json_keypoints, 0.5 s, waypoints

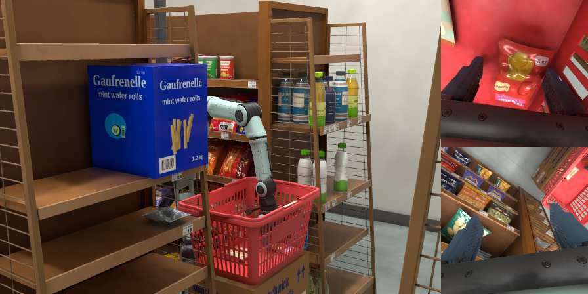R 279 -103 1250, 0 0 -100, 0 100 0, 94. L 346 410 535, 11 11 -99, -73 69 0, 84. Camera 2266 -65 1295, -97 14 -18, 14 99 -1
{"right": {"points": [279.0, -103.0, 1370.0, 279.1, -159.9, 1250.0, 279.0, -45.9, 1250.0]}, "left": {"points": [332.9, 396.6, 653.7, 308.1, 445.3, 534.8, 383.7, 373.8, 535.3]}}

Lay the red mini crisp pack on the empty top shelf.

{"right": {"points": [279.0, -102.9, 1370.0, 279.0, -159.9, 1250.0, 278.9, -45.9, 1250.0]}, "left": {"points": [333.5, 395.5, 642.1, 308.9, 444.2, 523.2, 384.6, 372.8, 523.8]}}
